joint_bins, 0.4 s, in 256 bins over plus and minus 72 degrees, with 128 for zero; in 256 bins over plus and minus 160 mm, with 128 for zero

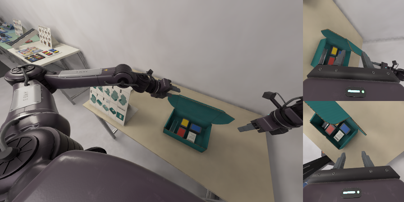R joints 120 61 -118 105 -69 16 -89, 506 -264 290, 15 22 -96, 70 -71 -5, 50. L joints 91 69 -95 125 -28 -9 -19, 534 96 334, 59 -61 -54, 8 -61 79, 50. Torso joints 869. Base. Head 26 49. Camera 126 34 718, 59 29 -75, 43 -90 0

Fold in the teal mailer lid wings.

123 116 121 103 142 147 72 117 142 124 127 111 103 154 64 116 128 128 128 128 128 128
